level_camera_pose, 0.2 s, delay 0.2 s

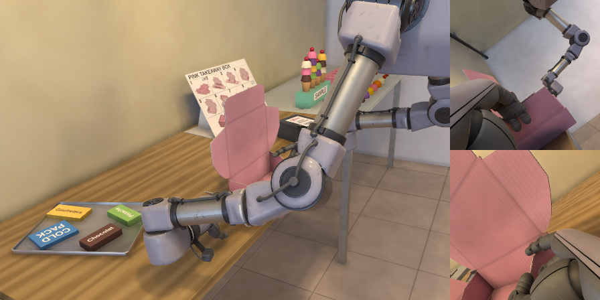R 187 541 1216, -54 22 -81, -84 -2 55, 16, tips 27 45 93, 27 113 120, 5 40 64, -11 38 58, -27 36 54. L -24 547 891, 41 68 61, -38 74 -56, 52, tips 15 -13 125, 24 -80 125, 5 -80 125, -14 -81 121, -35 -81 110. Base. Camera 1387, -2 37 93, 100 6 0
R547635554446522419416498555016t500500500i500500500m500500500r500500500l500500500 L494637473541568561462574444052t500500500i500500500m500500500r500500500l500500500 B500500500

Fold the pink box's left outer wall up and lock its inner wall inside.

R547636554446522418416499555017t497499501i500499500l499500500 L500634481541568561462573444052l500501500
